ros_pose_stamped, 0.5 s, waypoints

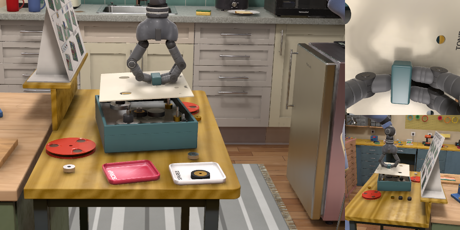R 680 -54 142, 0 0 -100, -96 -28 0, 20, tips 0 -23 159, 15 19 159, -15 19 160. Base. Camera 354 1443 512, 18 -94 -29, -98 -19 2
pose: {position: {x: 0.6802, y: -0.0539, z: 0.1419}, orientation: {x: 0.799, y: -0.601, z: 0.001, w: 0.002}}
gripper: {position: 0.0198}
thumb: {thumb_x: 0.0000, thumb_y: -0.0233, thumb_z: 0.1586}
index: {index_x: 0.0152, index_y: 0.0189, index_z: 0.1595}
middle: {middle_x: -0.0152, middle_y: 0.0192, middle_z: 0.1597}
base: {forward: 0.0000, left: 0.0000, turn_left: 0.000}

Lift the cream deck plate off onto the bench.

pose: {position: {x: 0.7052, y: -0.1882, z: 0.1454}, orientation: {x: 0.602, y: -0.798, z: 0.000, w: 0.001}}
gripper: {position: 0.0050}
thumb: {thumb_x: 0.0000, thumb_y: -0.0090, thumb_z: 0.1507}
index: {index_x: 0.0152, index_y: 0.0076, index_z: 0.1542}
middle: {middle_x: -0.0152, middle_y: 0.0074, middle_z: 0.1544}
base: {forward: 0.0000, left: 0.0001, turn_left: 0.001}
